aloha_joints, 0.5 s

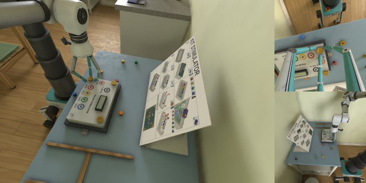R joints 60 60 -98 133 55 -77 32, 370 -208 64, 0 0 -100, 69 73 0, 34, tips 0 -23 200, 20 11 199, -20 12 199. Torso joints 480. Base. Camera 627 -631 557, -4 62 -78, 98 16 8
[1.044, 1.049, -1.706, 2.327, 0.953, -1.345, 0.556, 0.19, 0.000, -0.023, 0.200, 0.020, 0.011, 0.199, -0.020, 0.012, 0.199, 0.480, 0.000, 0.000, 0.000]

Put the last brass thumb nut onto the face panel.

[1.158, 0.877, -1.774, 2.331, 1.005, -1.401, -0.022, 0.20, 0.000, -0.023, 0.200, 0.021, 0.012, 0.199, -0.020, 0.012, 0.199, 0.481, 0.000, 0.000, 0.000]
